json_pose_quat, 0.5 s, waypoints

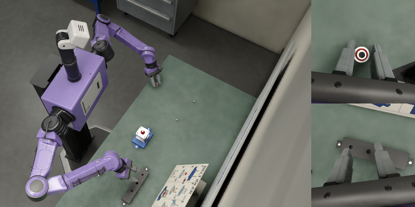R 473 -245 136, 51 14 -85, 26 -97 0, 41. L 337 381 31, 41 -31 -86, -61 -79 0, 30. Base. Camera 706 -690 1775, -16 47 -87, 92 38 4
{"right": {"position": [0.473, -0.245, 0.136], "rotation": [0.036, -0.953, -0.124, -0.274], "gripper": 0.041}, "left": {"position": [0.337, 0.381, 0.031], "rotation": [0.086, 0.913, -0.309, 0.252], "gripper": 0.030}, "base": [0.000, 0.000, 0.000]}

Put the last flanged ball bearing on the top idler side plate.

{"right": {"rotation": [0.035, -0.953, -0.125, -0.275]}, "left": {"position": [0.349, 0.364, 0.056], "gripper": 0.000}, "base": [0.000, 0.000, 0.001]}
